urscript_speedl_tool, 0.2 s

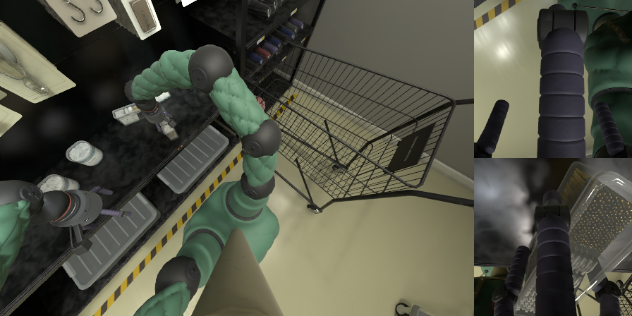R -353 675 432, -4 100 8, 0 -8 100, 65. L -389 525 26, 0 100 0, 64 0 77, 102. Camera 1457, 0 93 36, 100 0 0

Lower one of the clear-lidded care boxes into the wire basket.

speedl(in_tool([-0.070, -0.054, -0.048, 0.00, 0.00, 0.00]), a=5) # right
rq_move(116) # right
speedl(in_tool([-0.002, 0.000, -0.001, 0.00, 0.00, 0.00]), a=5) # left
rq_move(0) # left
